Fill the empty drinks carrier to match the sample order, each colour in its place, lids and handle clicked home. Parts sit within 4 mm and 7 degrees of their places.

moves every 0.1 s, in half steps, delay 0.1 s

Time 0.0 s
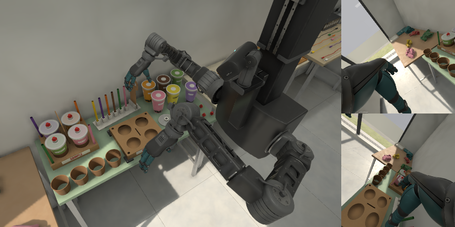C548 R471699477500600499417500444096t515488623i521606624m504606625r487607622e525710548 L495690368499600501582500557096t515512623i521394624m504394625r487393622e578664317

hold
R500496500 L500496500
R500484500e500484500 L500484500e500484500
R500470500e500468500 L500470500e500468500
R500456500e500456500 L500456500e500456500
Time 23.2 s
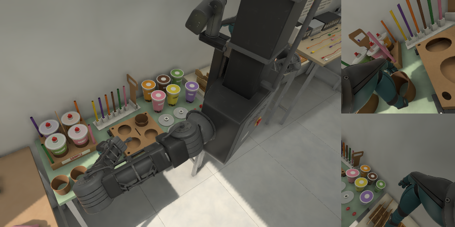C548 R582669546499600500425500567096t515488623i521606624m504606625r487607622e664681511 L432772420499600501580501440069t515495625i524411625m506410625r490460559e451675327

L522438516
L543430532
L567446549r500499499e482498531
L582470560e471510557
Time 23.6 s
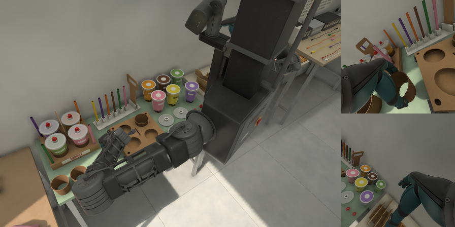C548 R582669546499600500425500567096t515488623i521606624m504606625r487607622e664681511 L438759424499600501580501440069t515495625i524411625m506410625r490459557e452673325

L589486565e466520575
L591490564
L591492564
L591492564
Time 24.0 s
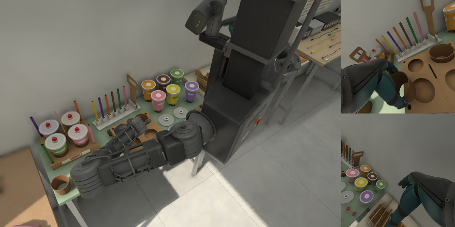C548 R582669546499600500425500567096t515488623i521606624m504606625r487607622e664681511 L456756438499600501580501440069t515495625i524411625m506410625r490458556e445676339

L590492567e483532609
L589492565
L586494564
L583500559e512536608
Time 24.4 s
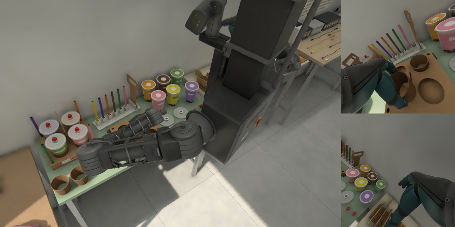C548 R582669546499600500425500567096t515488623i521606624m504606625r487607622e664681511 L474754451499600501580501440069t515495625i524411625m506410625r490458556e442683361

L565512545
L541520528
L519518511
hold
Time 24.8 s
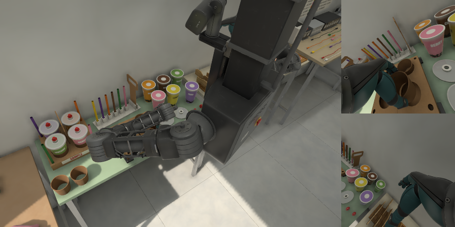C548 R582669546499600500425500567096t515488623i521606624m504606625r487607622e664681511 L486757460500600501580501441069t515495625i524411625m506410625r490458556e444690378

hold
hold
hold
L499518503499500498500
L500536504497500499500
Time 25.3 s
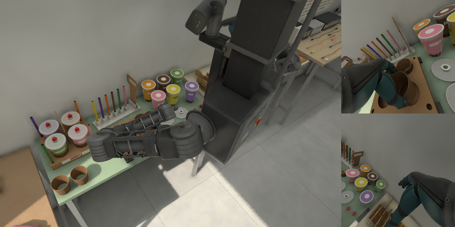C548 R582669546499600500425500567096t515488623i521606624m504606625r487607622e664681511 L486757460500600501580501440069t515495625i524411625m506410625r490458556e445691379

L501554502e509518509
L500556500
L498550501
L500534500t501487500i499506500m500507500r500499499
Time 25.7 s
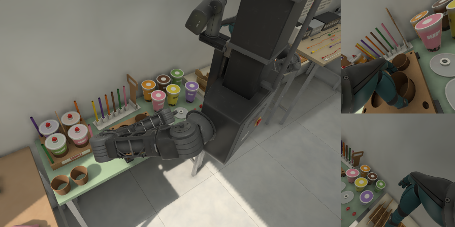C548 R582669546499600500425500567096t515488623i521606624m504606625r487607622e664681511 L486768460500600499580500441069t515495625i524411625m506410625r490458556e446694380

L500518500t500496500i500502500m500503500r500499500
Lt500501500i500499500m500499500r500501500
Lt500503500i500497500m500497500r500501501
Lt500504500i500495500m500495500
Lt500508500i500492500m500492500r500501504
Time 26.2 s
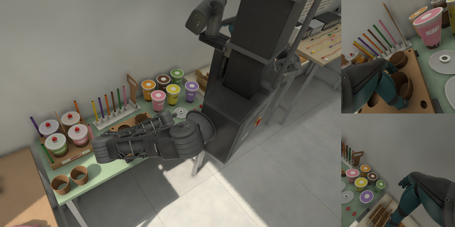C548 R582669546499600500425500567096t515488623i521606624m504606625r487607622e664681511 L486771460500600500580500441073t516497624i524409625m506409625r490458556e447697380

Lm500494500r500501505
Lt500503500m500497500r500502506
Lr500501505
Lr500500504
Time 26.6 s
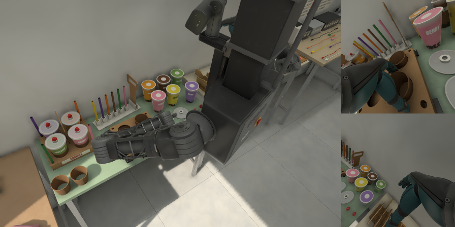C548 R582669546499600500425500567096t515488623i521606624m504606625r487607622e664681511 L486772460500600500580500441088t515505624i524401625m506401625r490460562e448697380

hold
hold
L500478500
L496456497t500504500i500497500m500497500
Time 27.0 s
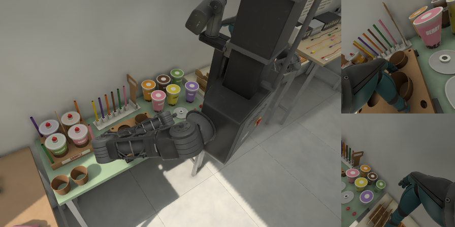C548 R582669546499600500425500567096t515488623i521606624m504606625r487607622e664681511 L486772460500600500580500441088t515504624i524401625m506401625r490460566e447697380

L476444483500496500500e481466476
L452450463500494500500e477456449
L429470444500492500500e479458419
L417490432500490500500e487464399
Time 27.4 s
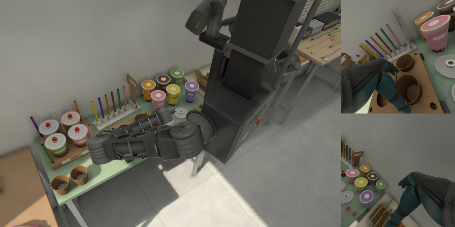C548 R582669546499600500425500566096t515488623i521606624m504606625r487607622e664681511 L482762457500600500582500442095t515508624i524398625m506399625r490460566e444690374

L412500428500490500500e495464393
L410500429500490500500e502462394
L409500430500488500500e510462399
L410500429500488500500e516462402
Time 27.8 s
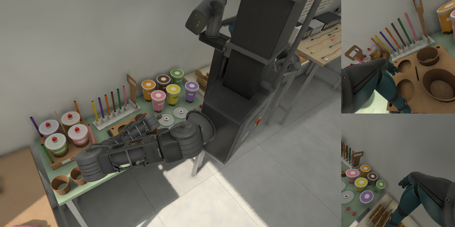C548 R582669546499600500425499567096t515488623i521606624m504606625r487607622e664681511 L464760442500600500585500448095t515508624i524398625m506399625r490460566e443683353

L409500427500490500500
L409502427500490500500
L409502427500488500500
L410500429500488500500
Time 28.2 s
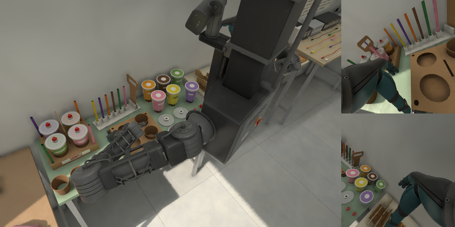C548 R582669546499600500425499566096t515488623i521606624m504606625r487607622e664681511 L445761427500600500589500455095t515508624i524398625m506399625r490460566e448675334

L410500429501490502500
L409500430501490502500
L410502429500488500500
L409500430500488500500
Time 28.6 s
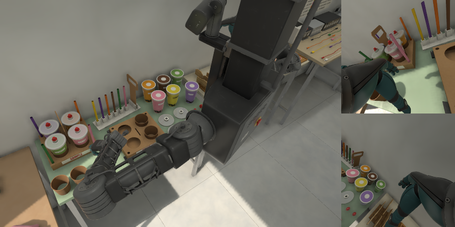C548 R582669546499600500425499567096t515488623i521606624m504606625r487607622e664681511 L426761412500600500592500462095t515508624i524398625m506399625r490460566e455671321

L410500429500490500500
L414500431501490502500
L432498445501492502500
L452498463500494500500
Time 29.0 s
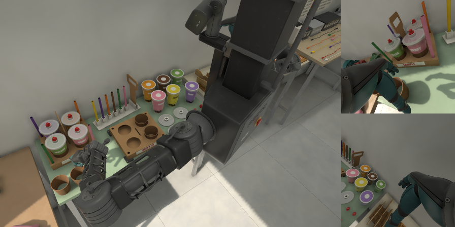C548 R582669546499600500425500567096t515488623i521606624m504606625r487607622e664681511 L408761397500600501595500469095t515508624i524398625m506399625r490460566e459668314

L475500481
hold
hold
hold
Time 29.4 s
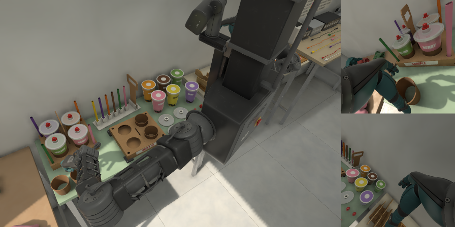C548 R582669546499600500425500567096t515488623i521606624m504606625r487607622e664681511 L401761392500600501596500472095t515508624i524398625m506399625r490460566e460667313

L503514501t500497501i499502500m500502500
L503530501499500503500t500492502i499504501m500504500r500500498
L503544501t500498500i500501500m500501500r500500501
L500548500t500495501i500502501m500502501r500500499
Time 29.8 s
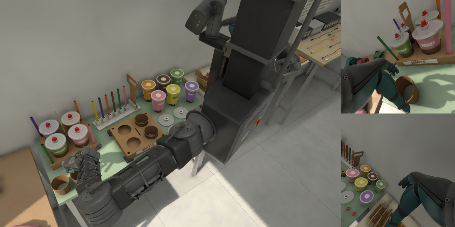C548 R582669546499600500425500567096t515488623i521606624m504606625r487607622e664681511 L402765392499600500596501472087t516504626i523401626m506401625r490460565e460668314

L500542500t499495499i500509500m500511500r500500501
L500530500t499492499i500510500
L500514500t500494499i500507499m500511500
L500506500t500503500i500495499m500501500
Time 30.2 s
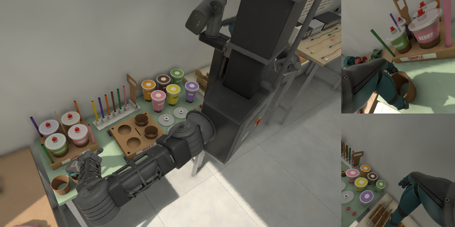C548 R582669546499600500425500567096t515488623i521606624m504606625r487607622e664681511 L402772392499600500596501472073t515498625i524410626m506410625r490460566e457670317

Lt500496501i500498500m500502500r500500499
Lt500487501i500502501m500505499r500500497
Lt501482501i500507501m500507499
Lt501486500m500508499r500500497
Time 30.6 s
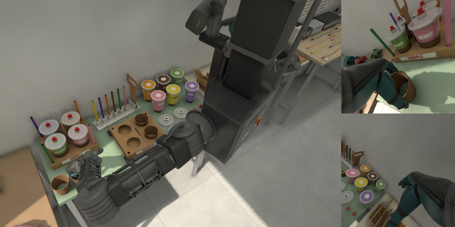C548 R582669546499600500425500567096t515488623i521606624m504606625r487607622e664681511 L402772392499600500596501472072t515496625i524409626m506410625r490460564e457671318

Lt500486500i499506500m500511499r500500497
L501496502
L505480506m500511499r500500497
L514464515t500486500i500505500
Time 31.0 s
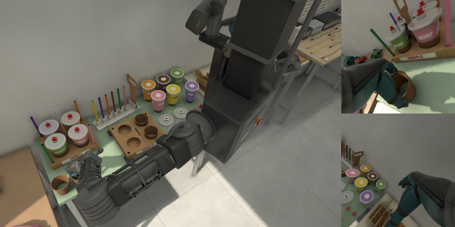C548 R582669546499600500425500567096t515488623i521606624m504606625r487607622e664681511 L402772393499600500596501472070t515495625i523410626m506411625r490460560e457671318

L539462541r500499497
L563470567e483498520
L575476583
L575474586r500499499
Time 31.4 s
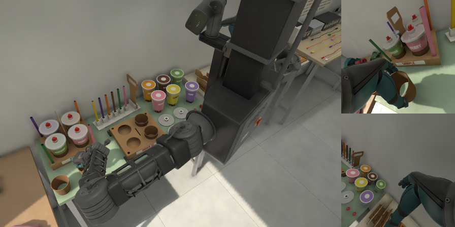C548 R582669546499600500425500567096t515488623i521606624m504606625r487607622e664681511 L411765403499600500596501472070t515495625i524411626m506411625r490459557e456670318

L576476585
L572474589501500497500
L565474593
L559476596e464516583
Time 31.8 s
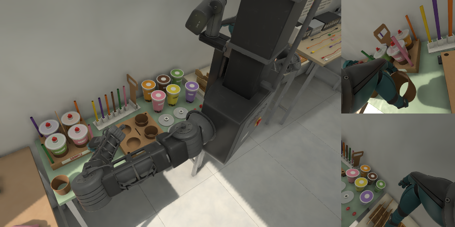C548 R582669546499600500425500567096t515488623i521606624m504606625r487607622e664681511 L426759421499600501596501472070t515495625i524411626m506411625r490458556e450672328

L555476600e465514594
L550474603e469514603
L544474605e475514607
L541478605e483514609
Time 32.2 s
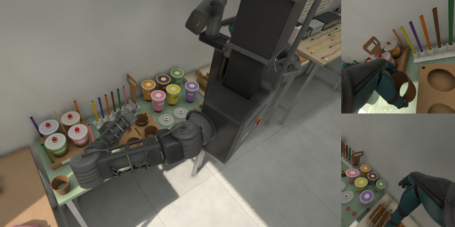C548 R582669546499600500425500567096t515488623i521606624m504606625r487607622e664681511 L437754442500600501596500472070t515495625i524411626m506411625r490458556e443676346

L541490603e492518609
L541508596e501522605
L534524572e507526580
L523530545e508520552
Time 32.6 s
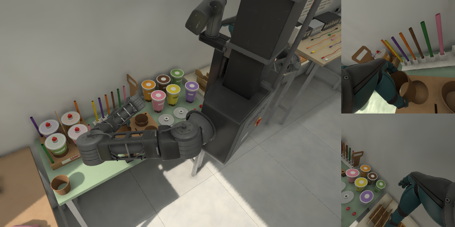C548 R582669546499600500425500567096t515488623i521606624m504606625r487607622e664681511 L446754464500600501596500472070t515495625i524411626m506411625r490458556e441681373

L511522517
L503508505
hold
L500500500
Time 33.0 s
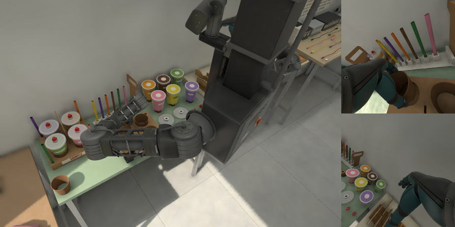C548 R582669546499600500425500567096t515488623i521606624m504606625r487607622e664681511 L448757466500600501596500472070t515495625i524411626m506411625r490458556e442682376

L500502500
L500518500499500503500
L500534500
L502550499499500503500
L499558498
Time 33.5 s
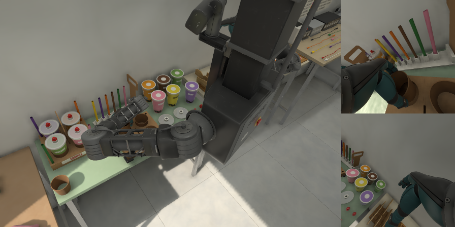C548 R582669546499600500425500567096t515488623i521606624m504606625r487607622e664681511 L448761466499600500596501472070t515495625i524411626m506411625r490458556e442684377

L499552498
L502536499t499489500i500504500m500508499r500499499e505512509
L500516500t500496500i500501500m500503500r500499500
Lt500501500i500499500m500499500r500501500
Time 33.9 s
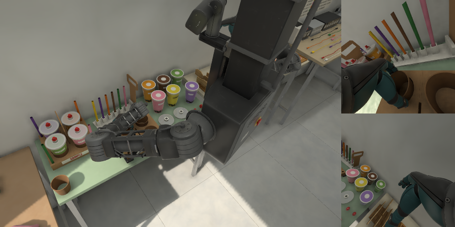C548 R582669546499600500425500566096t515488623i521606624m504606625r487607622e664681511 L448771466498600500596502472070t515495625i524411626m506411625r490457556e444689378

L500500500t500503500i500496500m500497500r500501501
Lt500504500i500495500m500495500
Lt500507500i500494500m500491500r500501504
Lt500505500m500494500r500501505
